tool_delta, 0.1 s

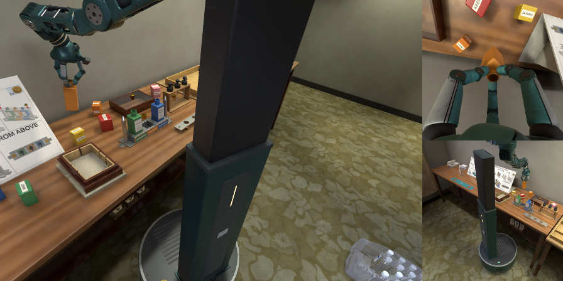R -518 429 856, -14 99 1, -76 -10 -64, 17, tips 0 -16 152, 15 9 152, -15 8 152. Base. Camera 634, 7 61 79, 99 -12 0

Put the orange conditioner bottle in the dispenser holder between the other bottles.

R499492497499495538485t500508497i490495495m510494495 B500500500
